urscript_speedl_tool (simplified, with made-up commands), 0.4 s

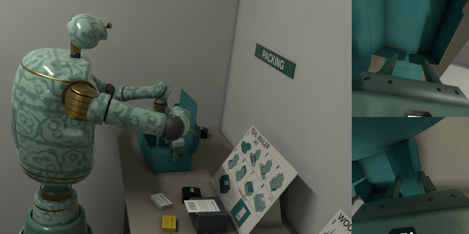R 67 796 1690, -2 97 24, 26 24 -94, 50. L -13 782 1909, -1 100 -1, -96 -1 -26, 66. Base. Camera 869, 3 34 94, 100 -10 0

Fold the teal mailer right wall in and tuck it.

right: speedl(in_tool([-0.002, 0.000, 0.009, -0.09, 0.06, -0.01]), a=5)
right: rq_move(139)
left: speedl(in_tool([-0.001, 0.001, 0.003, 0.00, 0.00, 0.00]), a=5)
left: rq_move(104)
set_base([0.000, 0.000, 0.000])
